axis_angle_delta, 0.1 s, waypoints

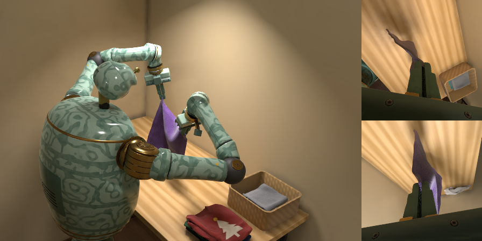R 421 -49 323, 18 51 -84, -98 19 -9, 3. L 463 163 403, 23 -11 -97, 76 -60 25, 3. Base. Camera -548 -1109 1041, 60 68 -42, 76 -64 6

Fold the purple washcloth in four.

right position: -1.4 -1.1 0.9; rotation: -0.97 -0.23 0.12 11.0; gripper: 0.0
left position: -2.3 0.2 -2.2; rotation: -0.02 0.12 0.99 11.0; gripper: 0.0
base: 0.0 -0.1 0.0
